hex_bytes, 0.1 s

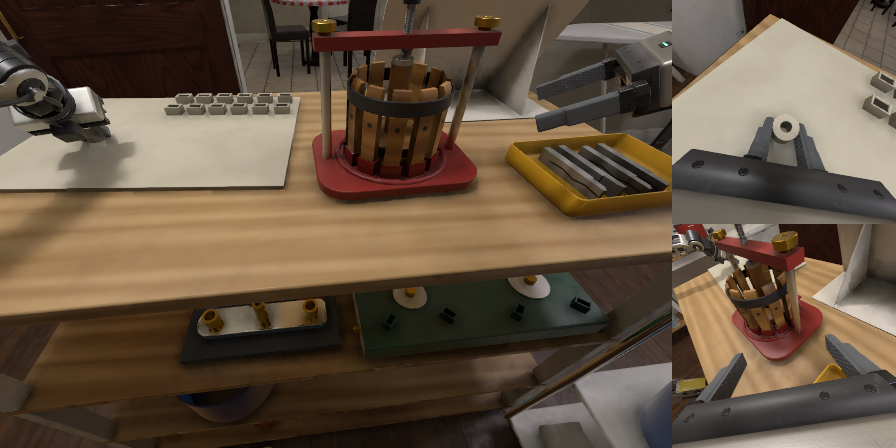R 289 151 391, -75 53 39, 46 0 89, 110. L -483 258 528, -29 70 65, 91 0 41, 29. Base. Head 5 44. Camera 283, 0 70 72, 100 0 0

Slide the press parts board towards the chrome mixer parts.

80080080080080080000E81781180E7F47FD80BD0E800800800800800
